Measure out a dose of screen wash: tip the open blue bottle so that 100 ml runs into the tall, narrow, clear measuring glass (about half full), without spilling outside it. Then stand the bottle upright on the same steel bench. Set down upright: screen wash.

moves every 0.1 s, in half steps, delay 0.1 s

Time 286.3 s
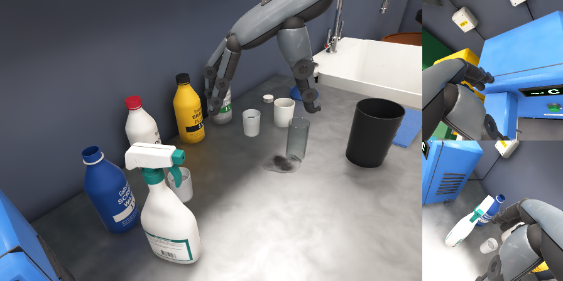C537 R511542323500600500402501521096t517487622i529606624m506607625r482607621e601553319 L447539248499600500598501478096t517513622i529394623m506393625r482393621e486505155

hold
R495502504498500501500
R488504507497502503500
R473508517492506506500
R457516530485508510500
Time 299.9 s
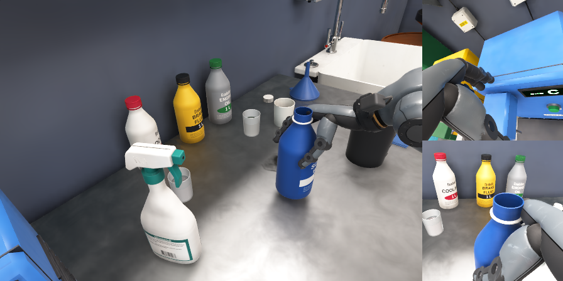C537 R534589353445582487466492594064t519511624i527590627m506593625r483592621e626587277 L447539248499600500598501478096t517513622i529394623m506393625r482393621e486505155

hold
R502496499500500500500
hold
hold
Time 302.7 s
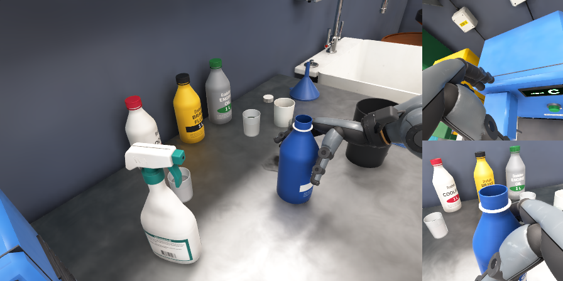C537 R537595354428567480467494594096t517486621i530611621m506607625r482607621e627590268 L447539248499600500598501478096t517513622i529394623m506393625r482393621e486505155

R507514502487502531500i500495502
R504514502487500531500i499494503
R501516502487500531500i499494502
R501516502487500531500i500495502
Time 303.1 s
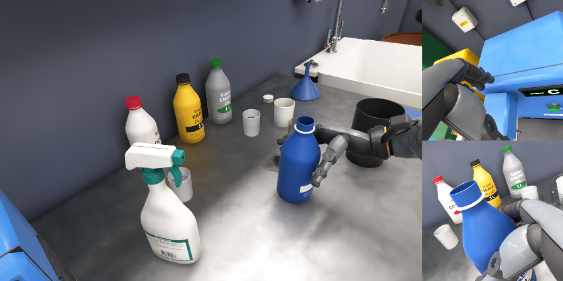C537 R537597355415545475469495595096t517487621i529608622m506607625r482607621e624593264 L447539248499600500598501478096t517513622i529394623m506393625r482393621e486505155

R497518500486500530500
R496516498486500530500e489506493
R492514496487500531500t500501501i500498500e497500497
R492514496487500529500i500498500e496502501
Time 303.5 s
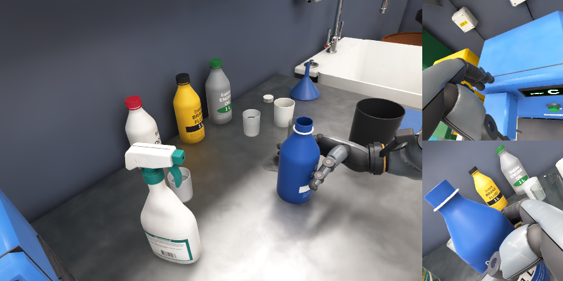C537 R536600354407521471470498595096t517487621i529605624m506607625r482607621e621595262 L447539248499600500598501478096t517513622i529394623m506393625r482393621e486505155

R489512496489500524500i500498500e497502503
R488508494492500519500i500497501e500500503
R491504495494500512500t500499500i500496502e501498504
R495502497496500508500i499494502e504498505
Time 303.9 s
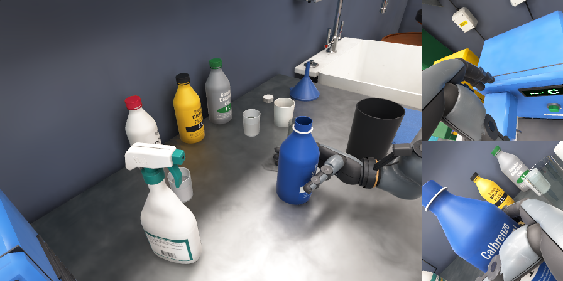C537 R534601354405503470470500595096t517488622i529604624m506607625r482607621e620595263 L447539248499600500598501478096t517513622i529394623m506393625r482393621e486505155

Ri499493502
R499500498
hold
hold
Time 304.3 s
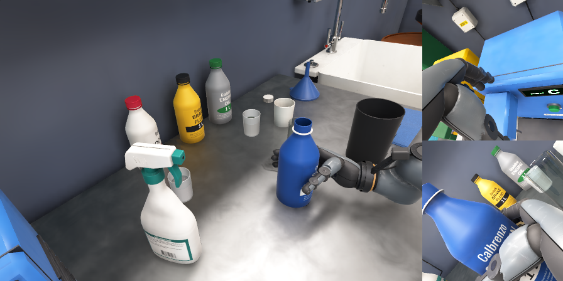C537 R533601354405500470470500595096t517487622i528598626m506607625r482607621e621595263 L447539248499600500598501479096t517513622i529394623m506393625r482393621e486505155

hold
hold
R500502500i500499500
hold
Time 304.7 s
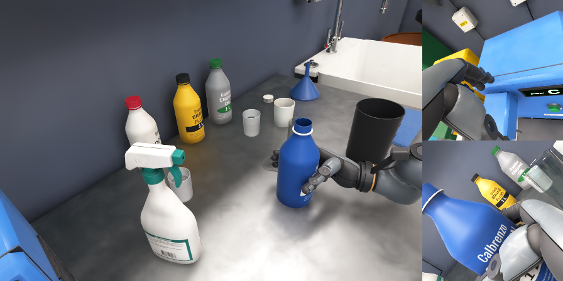C537 R533601353405500470470500595096t517487622i528597626m506607625r482607621e621595263 L447539248499600500598501479096t517513622i529394623m506393625r482393621e486505155

hold
hold
Ri500499500
hold
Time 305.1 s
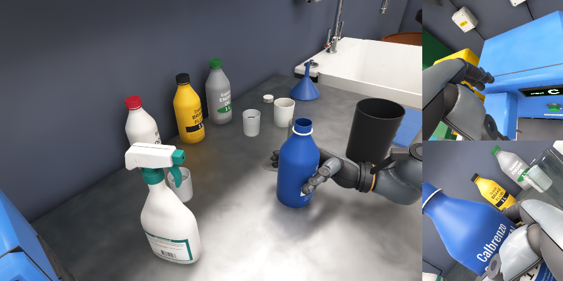C537 R533601354405500470470500595096t517487622i528597626m506607625r482607621e621595263 L447539248499600500598501478096t517513622i529394623m506393625r482393621e486505155

hold
hold
hold
hold
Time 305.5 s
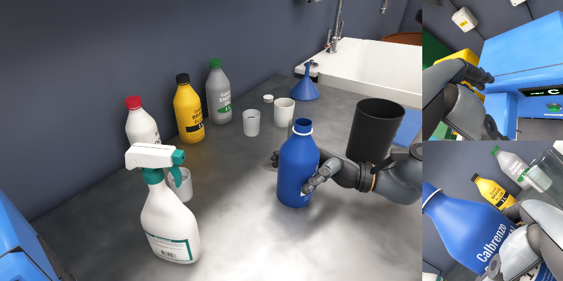C537 R533602354405500470470500595096t517487622i528596626m506607625r482607621e621595263 L447539248499600500598501478096t517513622i529394623m506393625r482393621e486505155

hold
hold
Ri500499501
hold
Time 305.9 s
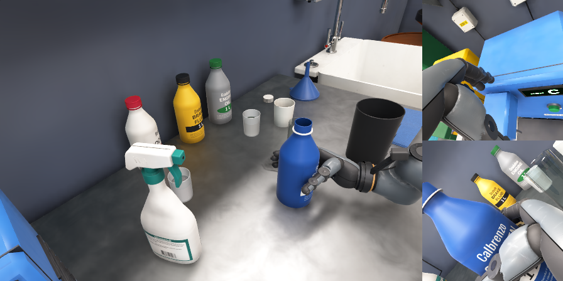C537 R533602354405500470470500595096t517487622i528596626m506607625r482607621e621595263 L447539248499600500598501478096t517513622i529394623m506393625r482393621e486505155

Ri500499500
Ri500501499
Ri500503499
R502500499i501506499
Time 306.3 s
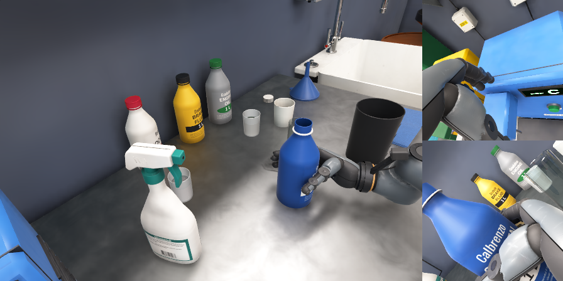C537 R533601354405500470470500595096t517487622i528597626m506607625r482607621e621595263 L447539248499600500598501478096t517513622i529394623m506393625r482393621e486505155

R503498497i501507499
R505496493i501506498
R505494493
R502494493i500503499
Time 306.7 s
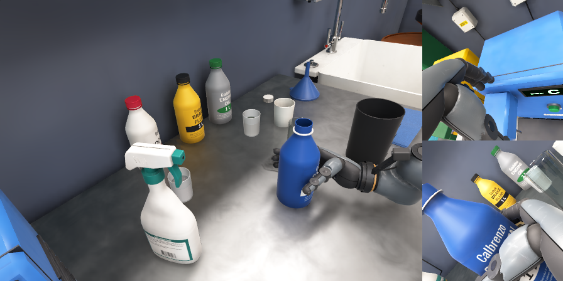C537 R534601353405500470470500595096t517487622i529604624m506607625r482607621e621595262 L447539248499600500598501478096t517513622i529394623m506393625r482393621e486505155

hold
Ri500504499
hold
R502500499
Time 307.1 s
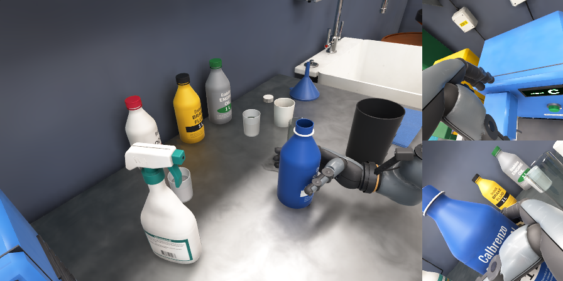C537 R534601352405500470470500595096t517487622i529607623m506607625r482607621e622595262 L447539248499600500598501478096t517513622i529394623m506393625r482393621e486505155

Rt500504501i500499500m500495499r501494500
hold
Rt500504501m500495500r501494500
Rt500507501m500494501r501494500
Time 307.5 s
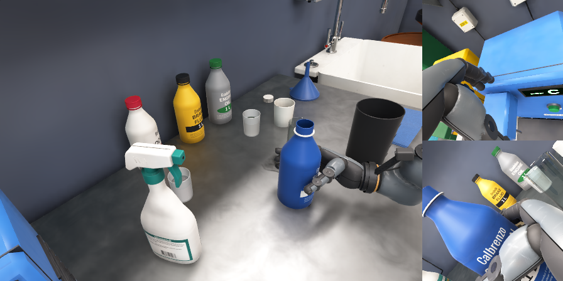C537 R534601352405500470470500595096t517491623i529603624m506602624r482602621e622594262 L447539248499600500598501478096t517513622i529394623m506393625r482393621e486505155

Rt500508501m500494501r501494500
Rm500495500r501494500
Rt500504500m500496500r501494500
Rt500503500m500496500r501494500
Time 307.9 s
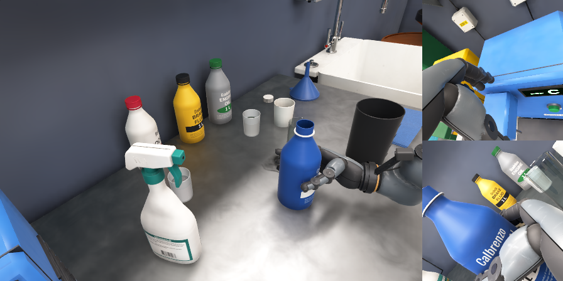C537 R534601352405500470470500595084t517499624i529603624m506596625r483594621e622594262 L447539248499600500598501478096t517513622i529394623m506393625r482393621e486505155

Rt500503500m500495500r501494500
Rt500504500m500495500r501494500
Rt500499500m500495500r500499500
Rm500495500
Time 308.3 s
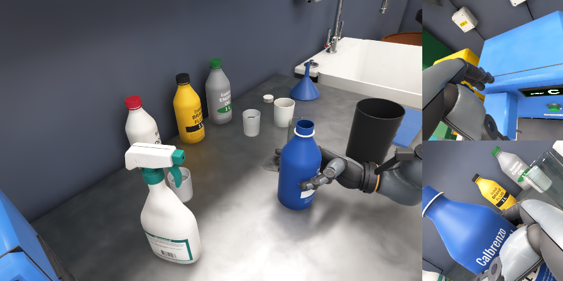C537 R534601352405500470470500595079t517501624i529603625m506590625r484589621e622595262 L447539248499600500598501479096t517513622i529394623m506393625r482393621e486505155

Rt499500500i500502500m500500499r500502500
Rt500512501i500497501m500499500
Rt501524500i499489503m500495500
Rt502532498i499484504m500491500
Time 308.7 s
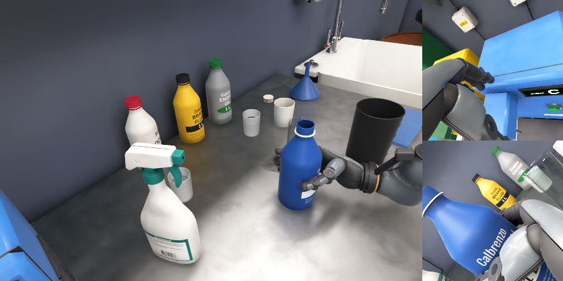C537 R534601352405500470470500595076t517503624i529602625m506590625r483591621e622595262 L447539248499600500598501479096t517513622i529394623m506393625r482393621e486505155

Rt502527498m500489499r500497501
Rt502527497i499484503m500488498r500495500
Ri499485503
Rr500496500
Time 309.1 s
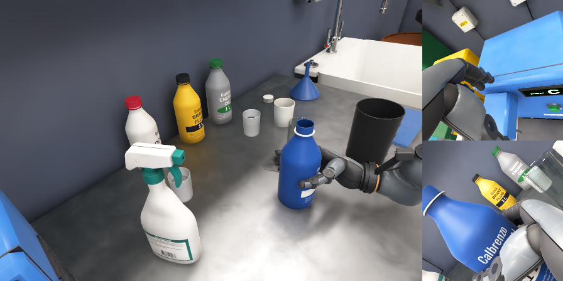C537 R534601352405500470470500595070t517507624i528599626m506588625r484590621e622594262 L447539248499600500598501478096t517513622i529394623m506393625r482393621e486505155

hold
R499496498t502527498r500499500
R499488498
R501472502
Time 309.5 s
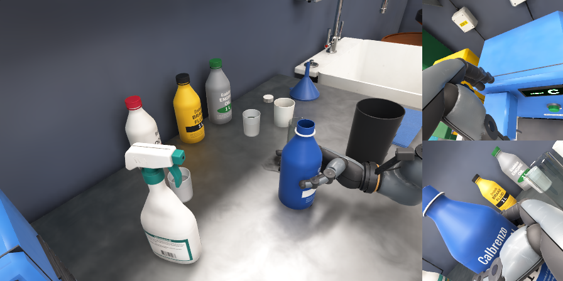C537 R534600352405500470470500595071t516506623i528599626m506588625r484589621e622594262 L447539248499600500598501478096t517513622i529394623m506393625r482393621e486505155

R507450505502500499500
R512430508505498493500t505528498i499487502r500497500
R517416515511496486500
R522412521516496479500
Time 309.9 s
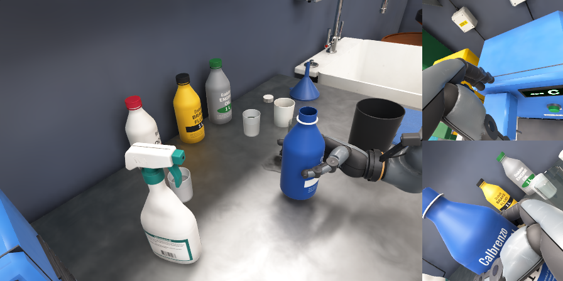C537 R536589354405504469469499595071t515505623i528599626m506587625r484589621e629589266 L447539248499600500598501479096t517513622i529394623m506393625r482393621e486505155

R523416528518496478500t506529498m500491499r499500500
R522420536519496476500
R524428545520496474500e526442561
R526438551520496474500i499488502r500498500e518442563
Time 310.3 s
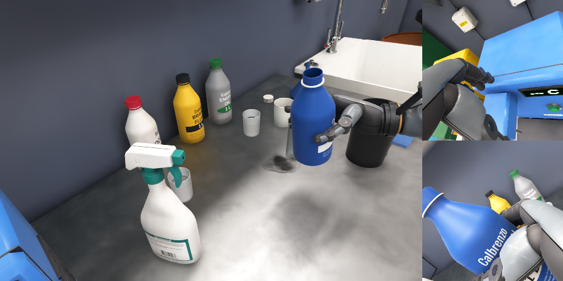C537 R541573361409525468465492593071t517505623i528599626m506587625r484589621e636577278 L447539248499600500598501478096t517513622i529394623m506393625r482393621e486505155

R527450558521496475500e505450560
R526464567521496475500e494454562
R524482571520496474500r500501500e485458561
R525498572520496474500e480462558
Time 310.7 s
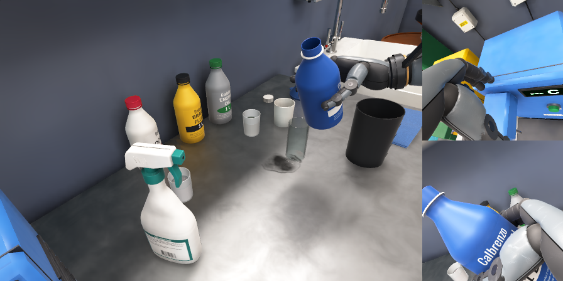C537 R547565375417547470459485590071t517505623i528599626m506587625r484589621e635567292 L447539248499600500598501478096t517513622i529394623m506393625r482393621e486505155

R528512575520496474500e473466553
R528524575519496476500i499488502r500498500e470470548
R527538571519496476500e469474544
R529550564518498475500e469480538
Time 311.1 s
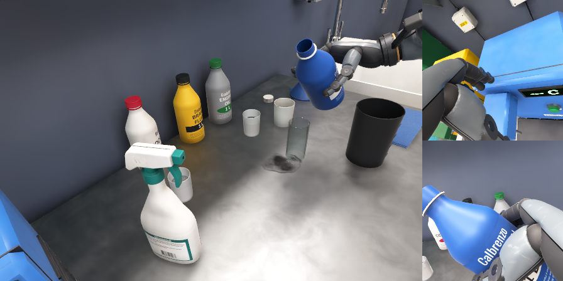C537 R553570392428565475453481586071t517505623i528599626m506587625r484589621e628561303 L447539248499600500598501478096t517513622i529394623m506393625r482393621e486505155

R532556562518498475500r500501500e467482532
R536558553519496476500e467486529
R535558543518496478500e472492523
R534552532515498480500i500489502r500498500e480496514
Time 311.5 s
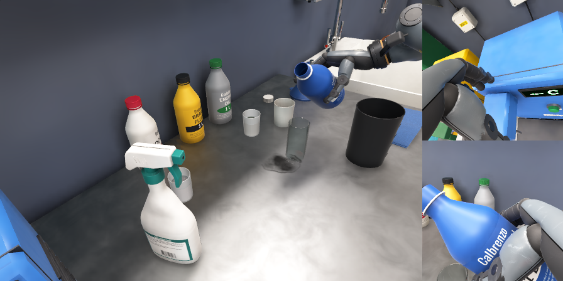C537 R560584405442579482446479582071t518505624i528599626m506587625r484589621e621558309 L447539248499600500598501478096t517513622i529394623m506393625r482393621e486505155

R532542520513500484500e489500509
R524526511510500490500e494500505
R517516505506500492500t503530497i500489502r500501500e500498503
R508506501503500495500
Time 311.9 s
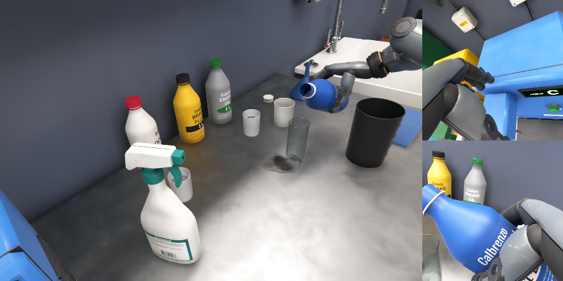C537 R567594410450586488443478579071t518505624i528599626m506587625r484588621e619558310 L447539248499600500598501478096t517513622i529394623m506393625r482393621e486505155

R504500499
Ri500489502r500498500
R500494497502500499500
hold
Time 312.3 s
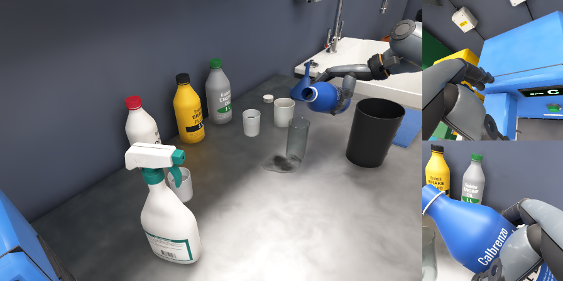C537 R567595410451586488443478579071t518505623i528599626m506587625r484589621e619558310 L447539248499600500598501478096t517513622i529394623m506393625r482393621e486505155

Ri500489502r500501500
hold
hold
R500494497t503530498i500489502r500498500
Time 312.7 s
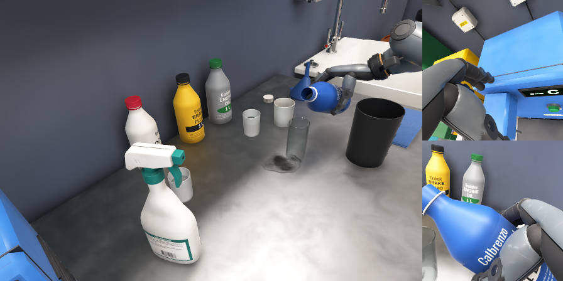C537 R567595410451586489443478579071t518505623i528599626m506587625r484589621e619558310 L447539248499600500598501478096t517513622i529394623m506393625r482393621e486505155

hold
hold
R502494499503500495500i500490502r500501500
R502496499506500492500
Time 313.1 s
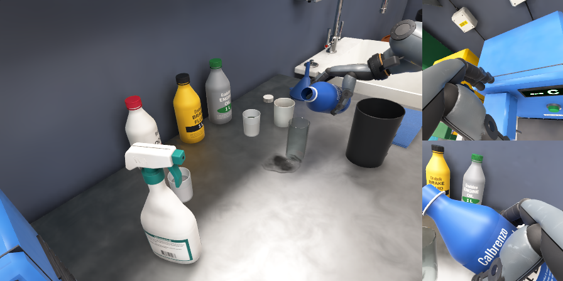C537 R567594410451587489443478579072t518504623i528599626m506587625r484589621e619558310 L447539248499600500598501478096t517513622i529394623m506393625r482393621e486505155

R502500499510500490500
R502506499511500488500i500490502r500498500
R500508497514500486500
R500508497516500485500
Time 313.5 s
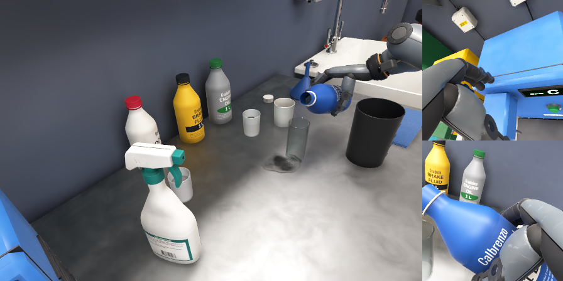C537 R568596410458591495441477578072t518505623i528599626m506587625r484589621e622559308 L447539248499600500598501478096t517513622i529394623m506393625r482393621e486505155

R500506497513500484500t502530498i500490502r500500501
R502500499511500486500t501531497i499484502m500490499r500495500
R499494498511500488500
R500488497510500490500
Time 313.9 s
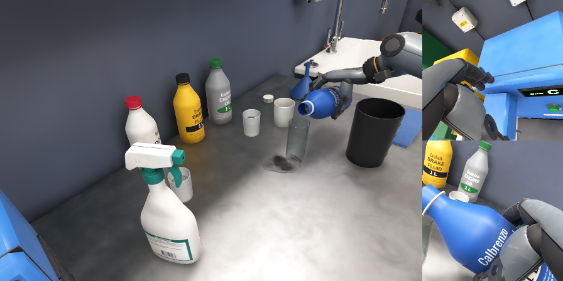C537 R568598411468595504439477576071t516504623i528598626m506586625r484588621e624558307 L447539248499600500598501478096t517513622i529394623m506393625r482393621e486505155

R500484497510500490500
R500484497509500492500
R500488497506500495500
R502490499505500496500
